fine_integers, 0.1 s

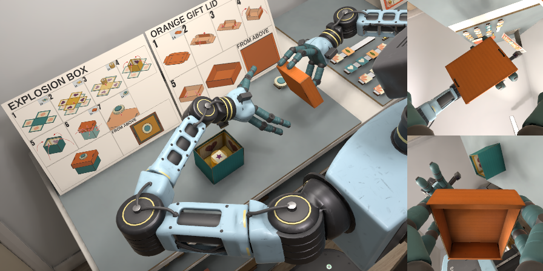R 453 -131 1028, -12 95 -28, -36 -30 -88, 91, tips 19 -52 131, 19 55 132, -19 53 132, -19 -53 131. L 426 -17 1041, -6 -93 -37, 95 -16 26, 112, tips 19 89 117, 19 -89 117, -19 -89 117, -19 89 117. Base. Camera -110 489 1870, 53 -29 -80, -57 -82 -8
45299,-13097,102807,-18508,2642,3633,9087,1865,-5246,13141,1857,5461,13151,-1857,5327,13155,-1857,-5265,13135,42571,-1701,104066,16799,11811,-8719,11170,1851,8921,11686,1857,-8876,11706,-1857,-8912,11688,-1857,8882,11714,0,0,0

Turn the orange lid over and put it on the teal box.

45924,-10715,103595,-16816,254,2433,7626,1851,-3607,13251,1857,2762,13251,-1857,2741,13245,-1757,-2865,13135,42637,-2755,104360,14430,12103,-10544,11170,1851,8919,11690,1857,-8913,11677,-1857,-8937,11667,-1857,8907,11695,-2,-2,0
